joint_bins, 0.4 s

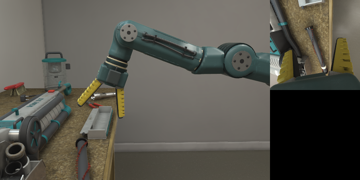R joints -3 47 44 19 2 -90 -95, 637 -17 130, 34 5 -94, -93 -13 -34, 92. Torso joints 352. Base. Camera 554 666 331, -3 -98 -20, -100 3 0

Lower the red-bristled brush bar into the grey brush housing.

128 129 127 129 128 127 128 255 114 128 128 128
